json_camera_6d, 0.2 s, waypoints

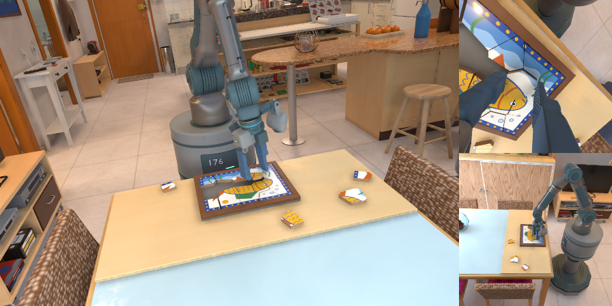R 100 42 1024, 25 82 51, 80 -47 36, 52. Base. Camera 1295, -11 -89 -43
{"arm": {"position": [0.100, 0.042, 1.024], "rotation": [-0.539, -0.313, 0.782, 0.803, -0.471, 0.365], "gripper": 0.052}, "base": [0.000, 0.000, 0.000]}

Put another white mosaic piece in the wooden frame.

{"arm": {"position": [0.100, 0.043, 1.024], "rotation": [-0.540, -0.313, 0.781, 0.802, -0.472, 0.366], "gripper": 0.047}, "base": [0.000, 0.000, 0.000]}
